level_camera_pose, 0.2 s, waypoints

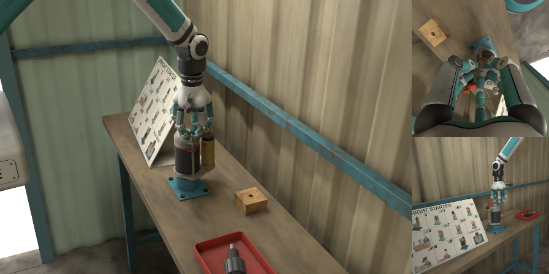R -37 544 1096, 0 100 0, -52 0 86, 27, tips 0 -21 146, 20 -6 146, 13 17 147, -13 17 147, -21 -7 147. Camera 757, 0 45 89, 100 0 0
R491636524500600500448500586027t500500500i500500500m500500500r500500500l500500500

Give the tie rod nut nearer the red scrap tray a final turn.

R491637524500600500436500577027
